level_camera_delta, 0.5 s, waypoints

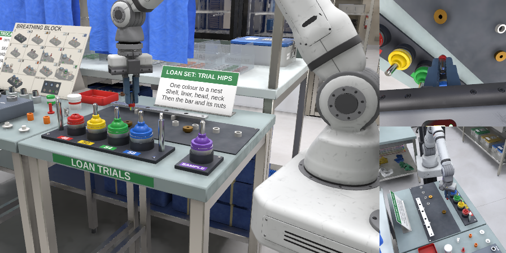R -156 255 982, 0 100 0, 92 0 38, 11. Camera 359, 1 32 95, 100 -2 0

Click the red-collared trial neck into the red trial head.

R383500487500500501496
